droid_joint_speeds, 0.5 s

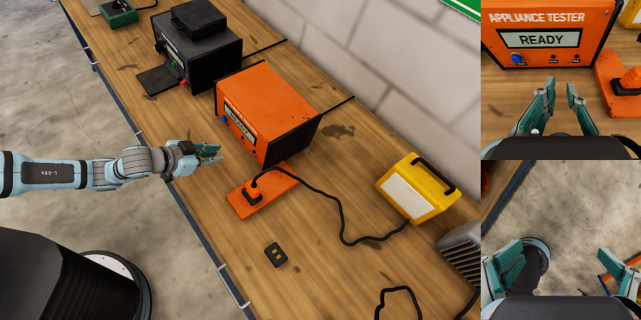R joints 68 22 46 9 -115 -16, 521 -387 867, 0 0 -100, 0 -100 0, 120. L joints 34 29 113 -7 -103 33, 502 450 946, 60 57 -56, 69 -72 0, 20. Torso joints 227. Camera 617 54 1603, -6 51 -86, 98 18 4

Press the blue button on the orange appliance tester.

[0.01, 0.00, -0.03, -0.01, 0.02, 0.00, 0.00, -0.30, 0.89, -0.31, 0.96, 0.44, 0.42, 1.00, 0.000]
